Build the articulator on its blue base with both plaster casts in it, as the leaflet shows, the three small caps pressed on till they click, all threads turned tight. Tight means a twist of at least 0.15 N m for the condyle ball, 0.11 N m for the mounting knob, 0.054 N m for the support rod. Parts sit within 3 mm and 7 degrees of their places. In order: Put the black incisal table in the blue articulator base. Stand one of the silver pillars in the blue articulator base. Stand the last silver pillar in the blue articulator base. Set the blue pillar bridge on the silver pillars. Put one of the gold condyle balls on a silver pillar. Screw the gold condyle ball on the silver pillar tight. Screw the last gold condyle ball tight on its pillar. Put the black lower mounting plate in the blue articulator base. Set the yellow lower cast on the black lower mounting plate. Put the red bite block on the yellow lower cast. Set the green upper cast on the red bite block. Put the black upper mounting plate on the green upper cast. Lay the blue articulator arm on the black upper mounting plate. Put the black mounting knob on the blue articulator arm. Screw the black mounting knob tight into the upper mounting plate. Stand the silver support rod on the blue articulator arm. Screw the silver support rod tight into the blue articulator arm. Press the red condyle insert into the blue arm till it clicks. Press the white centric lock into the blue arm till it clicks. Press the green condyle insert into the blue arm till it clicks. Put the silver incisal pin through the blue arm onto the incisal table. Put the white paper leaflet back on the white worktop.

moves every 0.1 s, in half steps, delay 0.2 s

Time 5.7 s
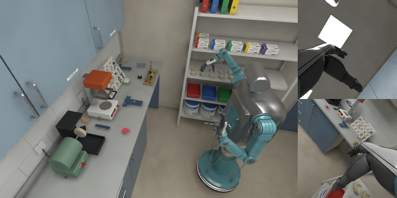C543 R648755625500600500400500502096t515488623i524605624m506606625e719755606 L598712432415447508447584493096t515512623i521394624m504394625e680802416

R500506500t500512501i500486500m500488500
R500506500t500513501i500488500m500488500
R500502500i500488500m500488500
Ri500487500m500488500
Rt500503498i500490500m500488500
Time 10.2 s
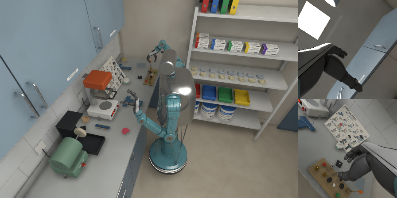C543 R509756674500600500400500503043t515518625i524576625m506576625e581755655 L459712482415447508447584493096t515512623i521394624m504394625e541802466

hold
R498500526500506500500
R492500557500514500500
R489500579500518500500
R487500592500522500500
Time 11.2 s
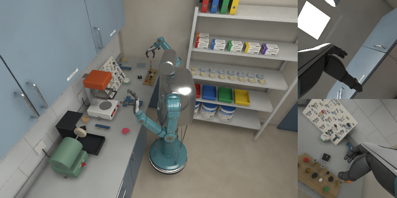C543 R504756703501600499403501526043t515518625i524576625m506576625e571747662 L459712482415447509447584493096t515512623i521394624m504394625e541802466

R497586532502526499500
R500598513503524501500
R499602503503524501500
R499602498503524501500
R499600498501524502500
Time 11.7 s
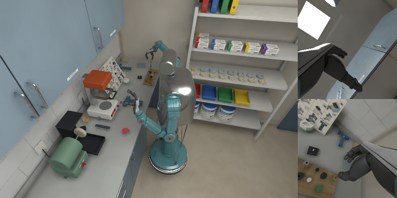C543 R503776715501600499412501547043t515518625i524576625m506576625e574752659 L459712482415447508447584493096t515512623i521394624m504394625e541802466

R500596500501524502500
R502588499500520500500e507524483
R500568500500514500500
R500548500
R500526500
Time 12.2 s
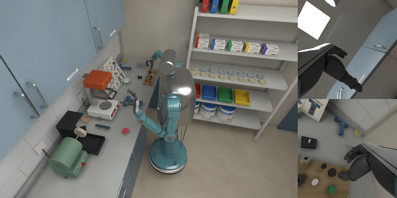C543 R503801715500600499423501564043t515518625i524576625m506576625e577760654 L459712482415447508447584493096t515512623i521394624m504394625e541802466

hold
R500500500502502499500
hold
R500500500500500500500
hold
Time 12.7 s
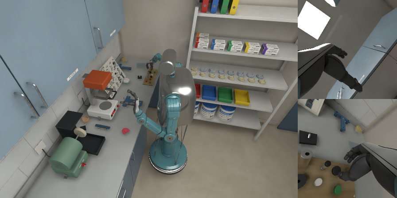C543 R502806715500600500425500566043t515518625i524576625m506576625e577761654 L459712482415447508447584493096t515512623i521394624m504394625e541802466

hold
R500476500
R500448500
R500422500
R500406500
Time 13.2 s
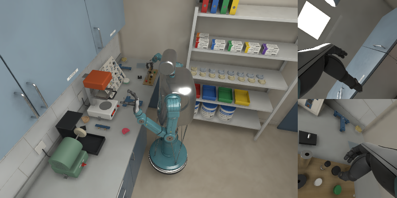C543 R502802715500600500425500566043t515518625i524576625m506576625e577760654 L459712482415447508447584493096t515512623i521394624m504394625e541802466

R499394498
R501398497
R505442494
R506496492e510496497
R505554494e517512486
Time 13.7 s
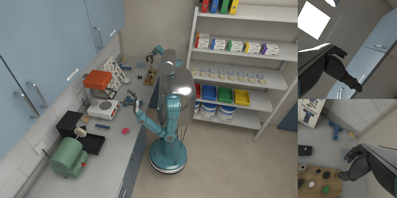C543 R503777714500600500425500566043t515518625i524576625m506576625e575754658 L459712482415447508447584493096t515512623i521394624m504394625e541802466

R502594499
R500606500
R500600500
R502580499
R502558499
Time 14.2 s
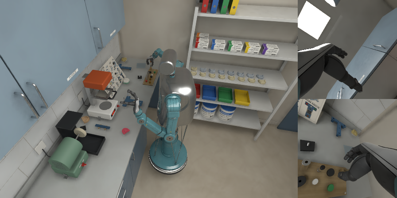C543 R503796713501600500425500566043t515518625i524576625m506576625e578760654 L459712482415447508447584493096t515512623i521394624m504394625e541802466

R500530500
hold
R500500500
hold
R500504500
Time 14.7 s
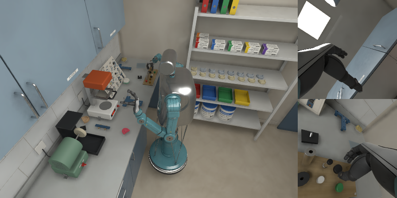C543 R504807713500600500425500566043t515518625i524576625m506576625e578762653 L459712482415447508447584493096t515512623i521394624m504394625e541802466

R502520499
R504538499
R502546499
R500542500
R500526500
hold
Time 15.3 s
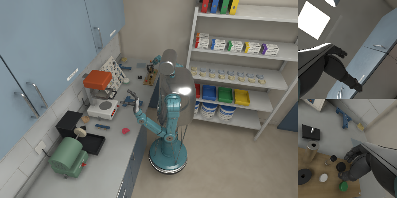C543 R504815713500600500425500566043t515518625i524576625m506576625e577765651 L459712482415447508447584493096t515512623i521394624m504394625e541802466

hold
hold
Rt500506500i500494500m500495500
Rt500512500i500489500m500489500
Rt500512500i500488500m500488500
Rt500502500i500498500m500499500
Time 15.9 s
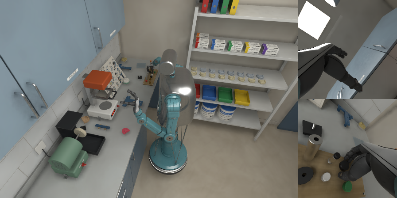C543 R504817713500600500425500566037t515521625i524572625m506573625e577766651 L459712482415447508447584493096t515512623i521394624m504394625e541802466

Rt501512496i499495498m500497498
Rt502523492i498490496m500493496
Rt503527490i498486495m500489495
Rt502524492i498486496
R500488500t502525491i498485496m499488496
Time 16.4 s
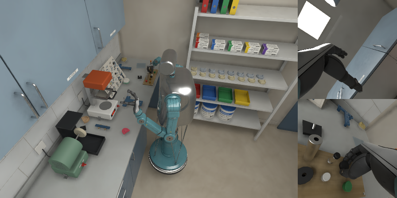C543 R504817713500600500425500566024t515529624i524568625m506567624e577766651 L459712482415447508447584493096t515512623i521394624m504394625e541802466

R500466500
R500440500t503525491
R500416500e509468516
R500400500e508462519
R500392500
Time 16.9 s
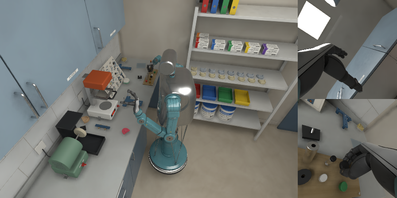C543 R504807713500600500425500566023t515529624i524567625m505566624e579762653 L459712482415447508447584493096t515512623i521394624m504394625e541802466

R498390501
R498390501
R500390500
R500392500
R500400500
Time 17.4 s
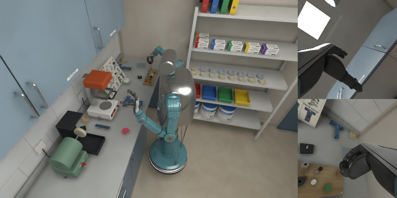C543 R504778713500600500425500566023t515529624i524567625m505566624e577753658 L459712482415447508447584493096t515512623i521394624m504394625e541802466

R500414500e479464521
R498442501e486472515
R498476501
hold
R501500502
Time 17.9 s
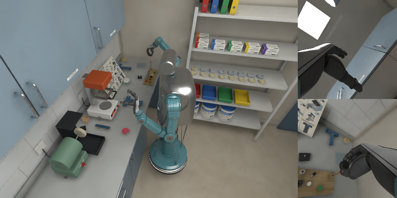C543 R504756713500600500425500566023t515529624i524567625m505566624e572746663 L459712482415447508447584493096t515512623i521394624m504394625e541802466

hold
R500500500
R497506497500498500500
R493516490500494500500
R488526483500490500500e502520493
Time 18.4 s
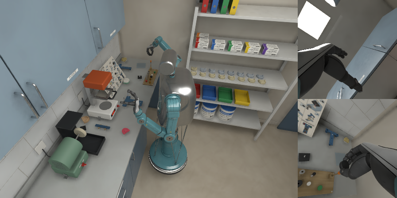C543 R504756713500600500425500566023t515529624i524567625m505566624e572746663 L459712482415447508447584493096t515512623i521394624m504394625e541802466

R482536474500486500500e500526492
R475548468500482500500e498536488
R467558456500476500500e497544484
R460568443498470501500e498550480
R453576429498464501500e493554477
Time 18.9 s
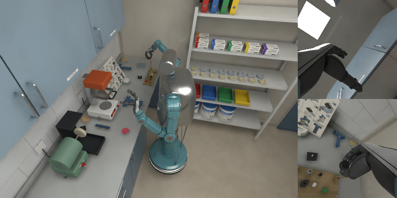C543 R498768705500600500416500554023t515529624i524567625m505566624e572754660 L459712482415447508447584493096t515512623i521394624m504394625e541802466

R446580412500458500500e488558474
R440582393500452500500e482562470
R436582375498446501500e478560469
R434576359498440501500e472554471
R436566346499436503500e468546476
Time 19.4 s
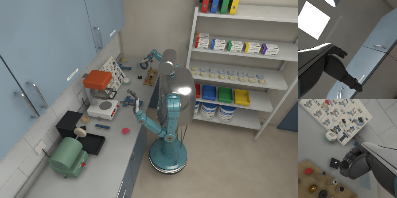C543 R484789679501600500401501515023t515529624i524567625m505566624e568769653 L459712482415447508447584493096t515512623i521394624m504394625e541802466

R442552340498434501500e466536483
R453540341498436501500e460524491
R462528344498438501500e457516496
R475520351498440501500e452512500
R484512360498442501500t501525491i498485495e448508501
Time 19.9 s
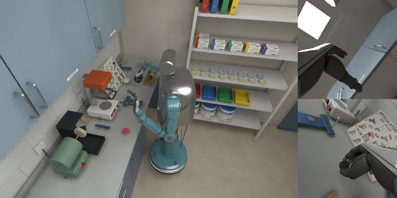C543 R470803636500600501410500457023t515529624i524567625m505566624e558778649 L459712482415447508447584493096t515512623i521394624m504394625e541802466

R492506373498446501500
R499500383498450501500
R507498393497454499500
R512496402497456499500
R515494414498460501500e450502494
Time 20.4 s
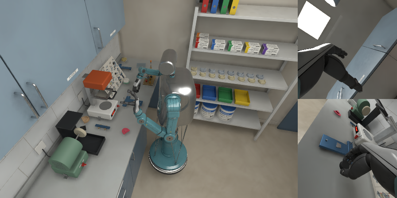C543 R469804602500600500441500419023t514529624i525566625m505566625e543780648 L459712482415447508447584493096t515512623i521394624m504394625e541802466

R516492424500464500500e455498495
R518494436500468500500e458500492
R516494445498472501500t504525491m501489496e465502490
R516494455497476499500e470502490
R513496467499482498500e477500493
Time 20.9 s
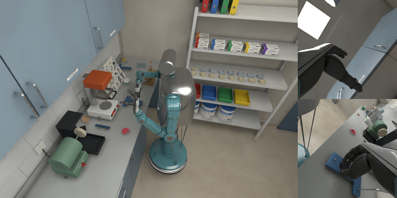C543 R474802582499600500470500404023t514529624i525566625m506567625e531780646 L459712482415447508447584493096t515512623i521394624m504394625e541802466

R510498478500488500500e486500496
R505498490
hold
R500500500
hold
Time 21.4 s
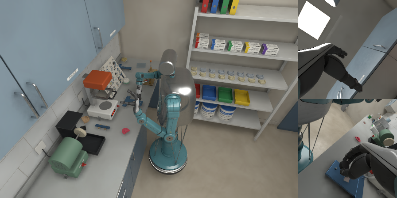C543 R476802577500600500480500402023t514529624i525566625m507567625e528780644 L459712482415447508447584493096t515512623i521394624m504394625e541802466

hold
R500512500
R500522500500498500500
R500524500t505525491i497485495
R500520500
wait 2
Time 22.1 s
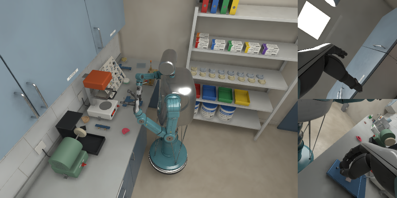C543 R476806577500600500481500402023t516528624i524566625m507566625e530781644 L459712482415447508447584493096t515512623i521394624m504394625e541802466

R500500500
hold
R500502500
R501512497501500504500
R505522494502500508500
R505526496502500508500
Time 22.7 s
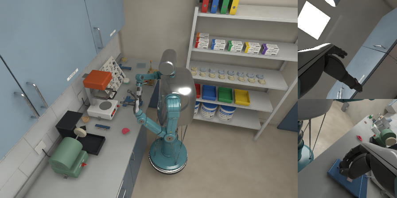C543 R476807577499600500481500402023t517528624i524566625m507566625e530781644 L459712482415447508447584493096t515512623i521394624m504394625e541802466

R504522499502500506500
R502514499t501526491
R500506500501500502500
hold
hold
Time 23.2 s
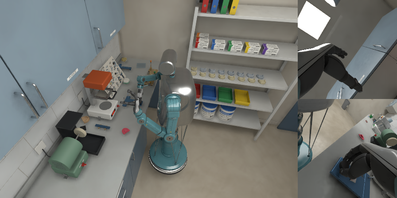C543 R477812576494600502481501402023t516528624i524566625m507566625e534782644 L459712482415447508447584493096t515512623i521394624m504394625e541802466

hold
R499502498499500503500
R499508498
R500510500
R500512500
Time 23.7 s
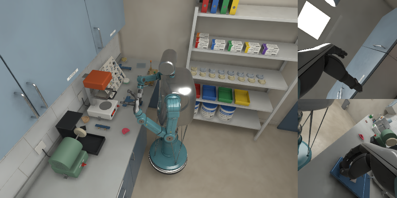C543 R477813576493600501481500402023t516528624i524566625m507566625e535783644 L459712482415447508447584493096t515512623i521394624m504394625e541802466

R500510500
R500506500
hold
hold
Rt501513496i499493498m499495498
Rt501500500i500499500m500499500
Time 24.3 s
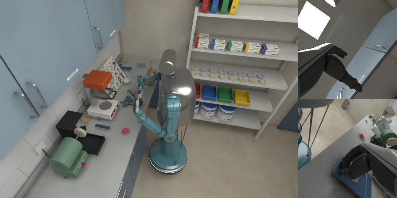C543 R477815576493600501481500402023t515528624i524566625m507566625e535783644 L459712482415447508447584493096t515512623i521394624m504394625e541802466

Rt500499500i500501500m500501500
Rt500499500i500502500m501502500
Rt500499500i500503500m500502500
Rt500498500i500503500m500503500
Rt500491500i500510500m500508500
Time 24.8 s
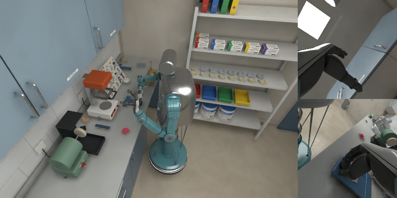C543 R477815576493600501481500402027t515526624i524568625m507568625e535783644 L459712482415447508447584493096t515512623i521394624m504394625e541802466

Rt500489500i499511500m500507500
Rt500489500i499511500
Ri499508501
R500498500t500498500i500505501
R500488500t500503500
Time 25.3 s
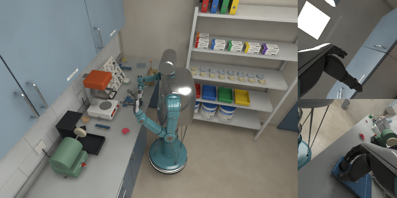C543 R477815576493600501481500402048t515514624i523579625m507576625e535783644 L459712482415447508447584493096t515512623i521394624m504394625e541802466

R500478500i501500500
R500470500i501495500
R500474500i500494500
hold
hold
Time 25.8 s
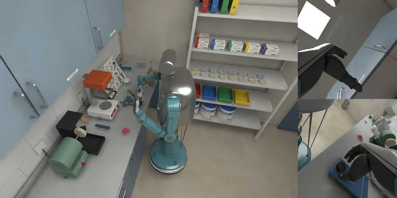C543 R477809576493600501481500402045t515517624i524578625m507576625e533782645 L459712482415447508447584493096t515512623i521394624m504394625e541802466

Ri500499500
hold
R500486506500502500500t500504500i500495500m500496500
R503462516500508500500
R508450539502512499500t500504500i500495500m500496500e512476526
R514456571499514498500t500503500i500497500m500496500
R516464593499516496500t500503500
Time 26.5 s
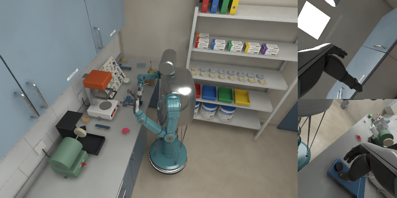C543 R477804579493600502477500403037t515520624i524572625m507573625e534779648 L459712482415447508447584493096t515512623i521394624m504394625e541802466

R519468601499518498500i500498500m500499500e570438552
R519468601499518498500t501511498i500494499m499496499e573450534
R519468601499516498500t499500500i500499500m499500500e569468514
R519470601501516497500t500507499i500497499m500496499e561488500
R519470603501518497500t499496501i500503500m500502501
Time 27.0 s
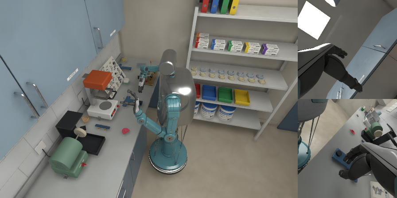C543 R481794604495600501462499408024t516528623i524566625m506568624e552765659 L459712482415447509447584493096t515512623i521394624m504394625e541802466

R517470604501518497500
R517470604499518496500
R519470603499518496500
R519470603501518497500
R519470603501518497500
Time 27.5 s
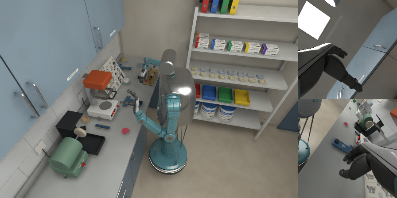C543 R486785632496600501448499415029t515525624i524569625m506569625e562765657 L459712482415447509447584493096t515512623i521394624m504394625e541802466

R519470603499518496500
R517470604499518496500
R517472604501516497500e501466518
R518486599501516497500e508460519
R518510593499518498500e505474511
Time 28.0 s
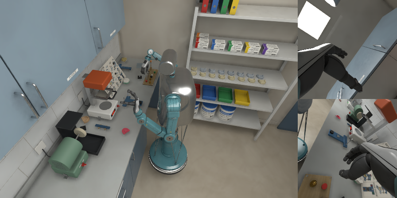C543 R490776660498600500434499424030t515524624i524569625m506570625e563760660 L459712482415447509447584493096t515512623i521394624m504394625e541802466

R514544571499518498500
R507576537501518497500
R504584511501514497500
R500568500499508498500
R499544498500504500500
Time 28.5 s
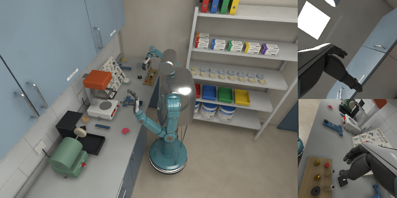C543 R493786677500600500424500435030t515524624i524569625m506570625e565761659 L459712482415447509447584493096t515512623i521394624m504394625e541802466

R500520500
hold
hold
R502522499
R502544499
